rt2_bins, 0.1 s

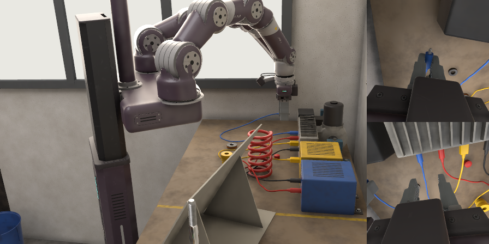R 508 16 906, 2 0 -100, -50 -87 -1, 38. L 575 150 864, 0 -1 -100, -50 -86 1, 12. Base. Camera -233 -1297 1450, 24 91 -35, 96 -28 -7

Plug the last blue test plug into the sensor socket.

0 116 118 136 128 128 128 151 128 128 128 128 128 128 255 128 128 128
